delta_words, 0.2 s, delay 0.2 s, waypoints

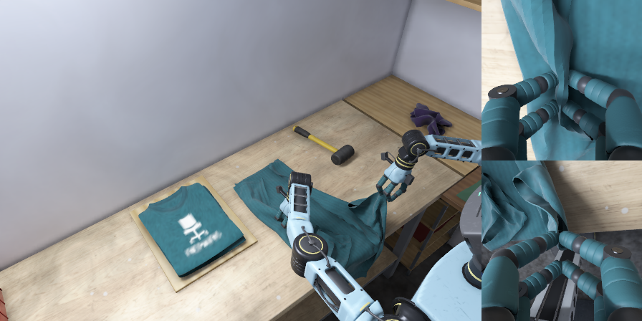R 460 1004 813, -21 97 -14, 89 25 38, 0, tips 18 -9 129, 19 5 128, -19 5 128, -19 -5 128. L 121 1138 803, -14 99 -4, 82 14 56, 1, tips 19 9 128, 19 -7 128, -19 -9 128, -19 8 128. Base. Camera 2049, -3 71 71, 100 5 0

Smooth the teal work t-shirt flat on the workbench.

R left 1 near 1 tipaway 0t500519489i500475484m500474482r500526482 L down 2 tipaway 0 close 1t499496499i500507497m500507498r500493497 B500500500
